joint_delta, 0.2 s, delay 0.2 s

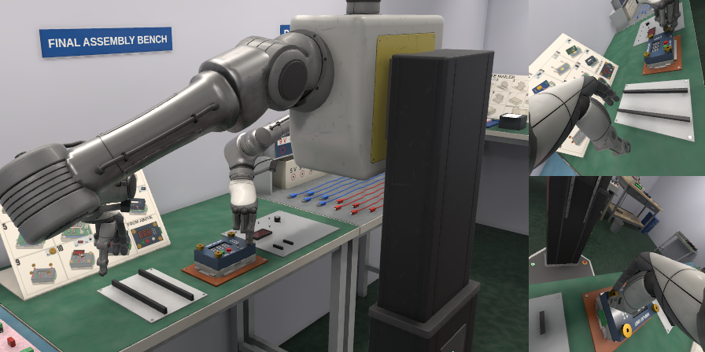R joints 57 42 -85 118 90 -54 -57, 388 -39 873, 0 0 -100, -69 72 0, 5, tips 16 36 134, 17 66 135, 7 49 68, -11 46 61. L joints 8 73 -40 128 55 -40 2, 462 314 914, 0 0 -100, -64 77 0, 84, tips 11 -1 133, 26 -101 135, 7 -101 135, -11 -43 71. Torso joints 844. Base. Camera -497 898 1418, 64 -72 -28, -75 -66 0

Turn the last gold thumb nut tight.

R528468494469560434379501t500499500i500501500m500500500r500499500 L500500500500500500500501t500500500i500500500m500500500r500500500
